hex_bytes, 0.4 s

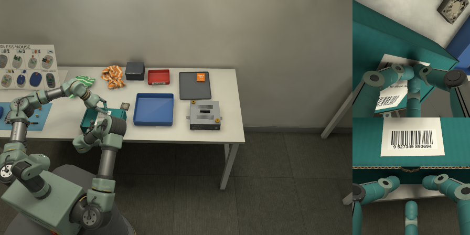R -459 1360 906, 8 70 71, 82 36 -44, 36, tips 0 -26 147, 23 13 147, -22 13 146. L -440 1320 1042, 50 86 -3, 50 -26 82, 0, tips 0 11 146, 5 -1 144, -9 -1 146. Base. Camera 1413, -1 80 60, 100 1 0

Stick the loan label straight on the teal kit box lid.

7FE8007FB800800800BE3800800800800800800800800800715660800800800800FFF800800800800800800800800800800800800
